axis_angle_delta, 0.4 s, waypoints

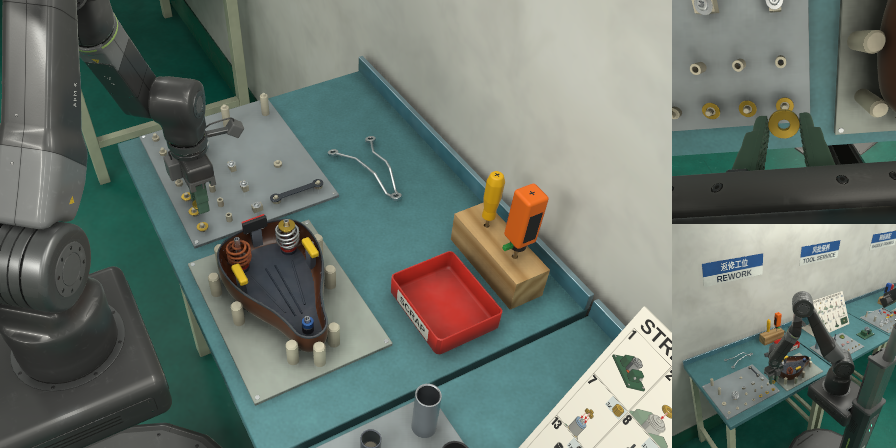R 346 247 76, 0 0 -100, 0 -100 0, 29. Base. Camera 145 -737 1002, 31 63 -72, 89 -45 -1

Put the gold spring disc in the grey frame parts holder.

position: 0.0 -0.1 -0.6; rotation: 0.92 -0.38 0.00 0.3; gripper: 2.1
base: 0.0 0.0 0.0
